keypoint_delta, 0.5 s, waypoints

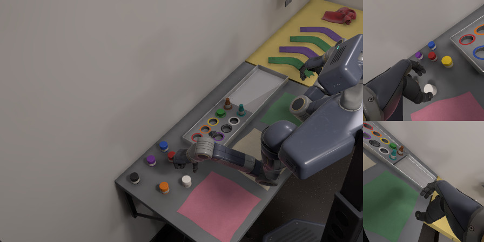R 469 1227 1377, 0 100 0, -79 0 62, 46, tips 15 16 124, 24 77 125, 7 77 125, -10 40 66, -22 39 59. L -116 1309 984, 1 100 0, 82 -1 -57, 57, tips 15 -11 124, 24 -83 125, 6 -83 125, -10 -40 66, -21 -39 59. Base. Camera 2207, -8 72 69, 99 11 0

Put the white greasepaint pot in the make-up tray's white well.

R500500500504500497497500503t500499500i500500500r500500500l500500499 L491521478499499500499499500t500500500i500499500m500500500r500500500l500500500 B500500500
